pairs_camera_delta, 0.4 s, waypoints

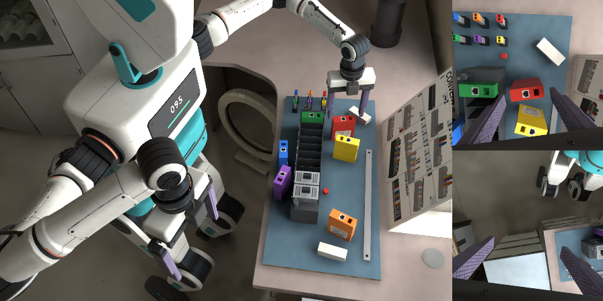R -62 177 798, 12 61 78, 48 -72 50, 128. L 379 -119 1322, 12 61 78, 99 -7 -10, 85. Base. Camera 1138, -11 -61 -78

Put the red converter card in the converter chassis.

R: position x=+0 y=+0 z=+0 | L: position x=+3 y=+19 z=+24 | base forward=+0 left=+0 turn_left=+0.0
